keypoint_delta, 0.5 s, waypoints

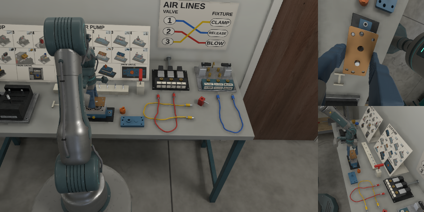R -257 972 887, 1 99 -13, 2 -13 -99, 59. Camera 1928, 4 73 68, 100 -6 0

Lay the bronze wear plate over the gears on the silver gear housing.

R500512499501498492500501510
